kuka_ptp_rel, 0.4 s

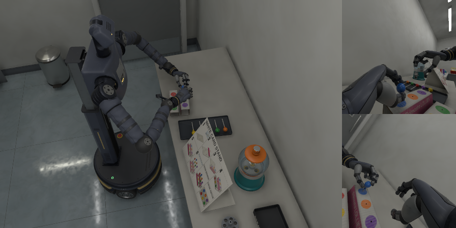R joints 50 39 -82 114 -1 -27 60, 495 35 926, 37 44 -82, 52 63 57, 40, tips 15 20 124, 24 74 126, 7 74 125, -10 40 66, -21 39 59. L joints 12 56 -52 90 18 39 68, 467 180 865, 23 -88 -41, -76 11 -65, 21, tips 14 -28 124, 24 -63 126, 7 -64 125, -10 -43 56, -22 -42 51. Torso joints 727. Base. Camera 539 -1342 2453, -7 63 -78, 100 4 -6

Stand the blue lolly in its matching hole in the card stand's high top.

R: PTP_REL {A1 0.04, A2 -0.04, A3 -0.02, A4 -0.09, A5 0.05, A6 0.04, A7 0.00}
R: GRIP(39.3)
L: PTP_REL {A1 0.15, A2 -0.41, A3 -0.22, A4 -0.74, A5 -0.22, A6 0.37, A7 0.06}
L: GRIP(19.6)
L: SET_thumb({thumb_x 0.4, thumb_y 7.3, thumb_z 1.9})
L: SET_index({index_x 1.5, index_y -5.2, index_z 1.4})
L: SET_middle({middle_x 0.1, middle_y -3.7, middle_z 1.1})
L: SET_ring({ring_x 0.1, ring_y 1.0, ring_z 1.8})
L: SET_little({little_x -1.1, little_y 1.2, little_z 2.1})
